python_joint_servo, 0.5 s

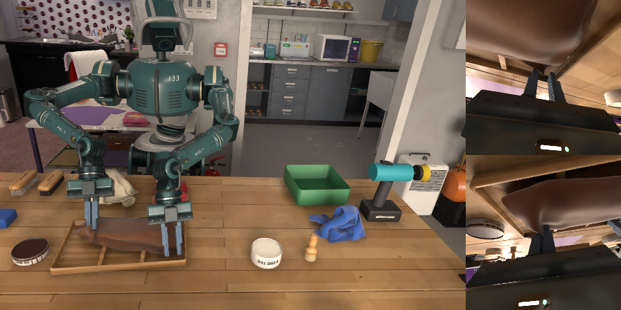R joints 89 23 -101 76 63 -54 53, 658 -88 58, 58 11 -81, -20 98 -1, 3. L joints 79 9 -83 44 55 -67 54, 712 129 27, 48 12 -87, -24 97 0, 20. Torso joints 396. Base. Camera 1351 229 604, -90 5 -43, 3 100 6
right.servo_j([1.554, 0.408, -1.756, 1.329, 1.094, -0.945, 0.928])
right.gripper.move(0.003)
left.servo_j([1.379, 0.159, -1.450, 0.767, 0.961, -1.163, 0.945])
left.gripper.move(0.020)
torso.move(0.396)
base.move(0.000, 0.000, 0.000)

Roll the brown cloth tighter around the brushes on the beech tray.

right.servo_j([1.554, 0.408, -1.757, 1.330, 1.094, -0.944, 0.927])
right.gripper.move(0.000)
left.servo_j([1.425, 0.256, -1.417, 0.886, 1.106, -1.204, 0.672])
left.gripper.move(0.025)
